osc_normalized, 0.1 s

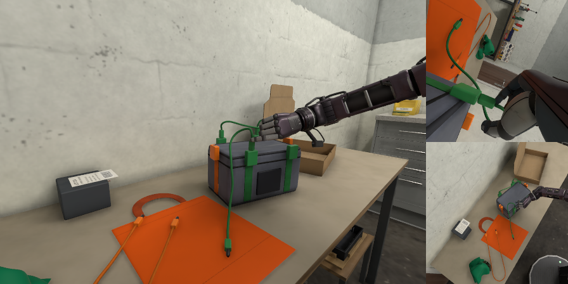R 423 -525 195, 91 -13 -38, 17 98 6, 18, tips 13 19 105, 11 63 105, 5 36 62, -9 33 55, -18 33 50. Base. Camera 352 45 314, 32 -92 -22, -94 -33 1

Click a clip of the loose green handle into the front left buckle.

[-0.009, -0.002, 0.060, 0.000, 0.000, 0.000, 0.64, 0.000, 0.000, 0.000, 0.000, 0.000, 0.000, 0.000, 0.000, 0.000, 0.000, 0.000, 0.000, 0.000, 0.000, 0.000, 0.000, 0.000, 0.000]
